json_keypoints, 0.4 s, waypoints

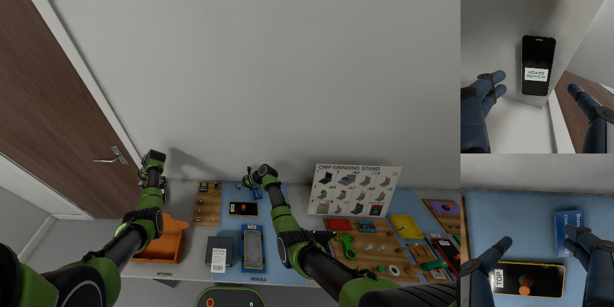R 651 -82 62, 27 4 -96, 12 -99 0, 76, tips 0 -47 146, 12 46 147, -12 46 147. L 619 437 100, 0 0 -100, -28 96 0, 92, tips 0 55 146, 12 -54 147, -12 -54 147. Base. Camera 115 3 942, 67 2 -74, 3 -100 0
{"right": {"points": [618.6, -86.3, 177.7, 645.3, -34.6, 62.4, 656.9, -129.4, 62.1], "thumb": [0.0, -46.8, 145.7], "index": [11.5, 45.9, 146.9], "middle": [-11.5, 45.9, 146.9]}, "left": {"points": [618.7, 437.4, 220.3, 603.4, 491.3, 100.2, 634.3, 383.4, 100.4], "thumb": [0.0, 55.0, 145.5], "index": [11.5, -54.3, 146.9], "middle": [-11.5, -54.3, 146.9]}, "base": [0.0, 0.0, 0.000]}

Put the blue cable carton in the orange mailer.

{"right": {"points": [610.9, -132.3, 190.7, 640.1, -82.1, 75.2, 648.6, -178.1, 75.9], "thumb": [0.0, -47.0, 145.7], "index": [11.5, 46.7, 146.9], "middle": [-11.5, 46.7, 146.9]}, "left": {"points": [618.4, 437.5, 220.2, 603.2, 491.1, 100.1, 634.2, 383.4, 100.3], "thumb": [0.0, 55.2, 145.5], "index": [11.5, -53.5, 146.5], "middle": [-11.5, -53.5, 146.5]}, "base": [0.1, 0.0, 0.000]}
